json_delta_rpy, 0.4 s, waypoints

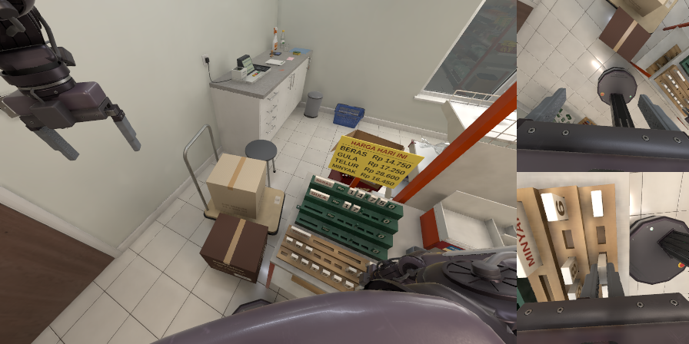R 139 -423 60, 0 0 -100, -76 65 0, 11. L 475 226 596, 0 0 -100, 0 -100 0, 110. Base. Head -14 48. Camera 131 -21 830, 65 -16 -74, -24 -97 0

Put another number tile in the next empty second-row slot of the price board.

{"right": {"position": {"x": 38.7, "y": -26.6, "z": 69.4}, "rotation": {"roll": 0.0, "pitch": -0.1, "yaw": 0.0}, "grip": 0.00}, "left": {"position": {"x": -0.9, "y": 0.6, "z": 0.3}, "rotation": {"roll": -0.1, "pitch": -0.1, "yaw": 0.0}}}
